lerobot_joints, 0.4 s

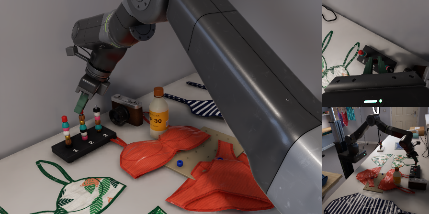R joints 4 67 36 26 58 121, 845 -31 135, 36 35 -87, 70 -71 0, 14. Torso joints 457. Base. Camera 77 274 526, 70 -55 -45, -62 -78 -1
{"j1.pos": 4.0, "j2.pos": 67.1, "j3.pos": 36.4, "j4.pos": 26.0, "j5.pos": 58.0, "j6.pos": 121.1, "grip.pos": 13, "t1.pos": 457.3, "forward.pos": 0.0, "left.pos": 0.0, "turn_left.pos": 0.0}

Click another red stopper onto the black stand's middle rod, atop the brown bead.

{"j1.pos": 4.0, "j2.pos": 69.1, "j3.pos": 36.1, "j4.pos": 26.4, "j5.pos": 56.9, "j6.pos": 120.3, "grip.pos": 0, "t1.pos": 456.8, "forward.pos": 0.2, "left.pos": 0.1, "turn_left.pos": 0.0}
